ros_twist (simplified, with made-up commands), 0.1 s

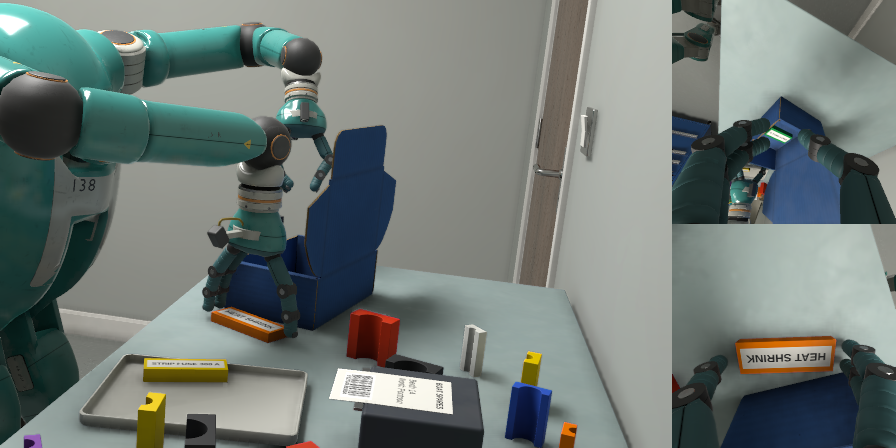R 483 -160 25, 0 0 -100, -93 37 0, 125, tips 0 -72 145, 12 71 147, -12 71 146. L 437 178 156, 20 -39 -90, 90 44 1, 30, tips 0 24 146, 12 -23 146, -12 -23 146. Base. Camera 851 -1198 393, -24 95 -21, 96 26 9

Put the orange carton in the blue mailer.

right_twist: {linear: {x: -0.009, y: -0.002, z: -0.035}, angular: {x: 0.00, y: 0.00, z: 0.00}}
right_gripper: {position: 0.125}
right_thumb: {thumb_x: 0.000, thumb_y: 0.000, thumb_z: 0.000}
right_index: {index_x: 0.000, index_y: 0.000, index_z: 0.000}
right_middle: {middle_x: 0.000, middle_y: 0.000, middle_z: 0.000}
left_twist: {linear: {x: 0.000, y: 0.000, z: 0.000}, angular: {x: 0.00, y: 0.00, z: 0.00}}
left_gripper: {position: 0.029}
left_thumb: {thumb_x: 0.000, thumb_y: 0.000, thumb_z: 0.000}
left_index: {index_x: 0.000, index_y: 0.000, index_z: 0.000}
left_middle: {middle_x: 0.000, middle_y: 0.000, middle_z: 0.000}
cmd_vel: {linear: {x: 0.000, y: 0.000}, angular: {z: 0.00}}
